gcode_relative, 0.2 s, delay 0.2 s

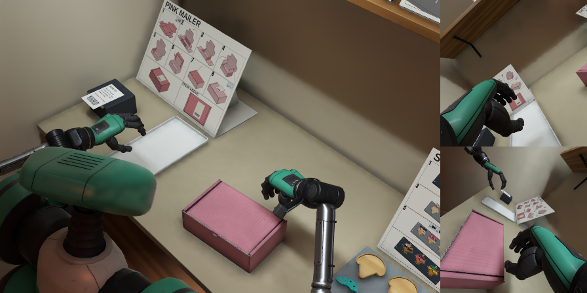R 574 -78 146, 7 27 -96, 27 92 28, 26, tips 15 27 124, 21 68 125, 4 67 125, -12 68 122, -28 70 110. L 498 349 146, 62 -12 -78, -77 13 -63, 43, tips 15 -18 124, 21 -76 125, 4 -77 125, -13 -77 121, -27 -78 109. Base. Camera -252 -645 1250, 55 49 -68, 67 -74 0

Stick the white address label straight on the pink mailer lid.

T2 G91 G1 X-1.9 Y30.6 Z-2.2 A-0.2 B-2.5 C0.4 S36.9
T2 M100 (thumb) -0.1 -1.2 0.0
T2 M100 (index) 0.0 -0.2 0.1
T2 M100 (middle) 0.0 0.7 0.0
T2 M100 (ring) 0.0 1.5 0.0
